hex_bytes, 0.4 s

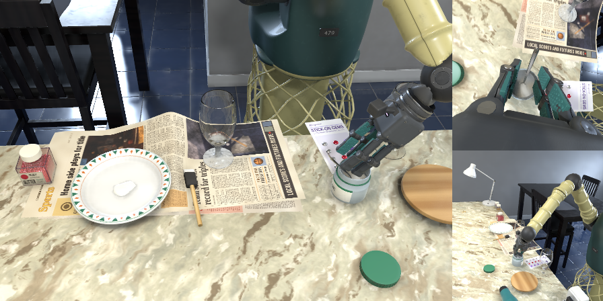R 264 598 617, -53 85 0, 2 1 100, 36. Camera 1612, 0 68 73, 100 -1 0

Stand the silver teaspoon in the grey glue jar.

8BE7F6512800800800AD4
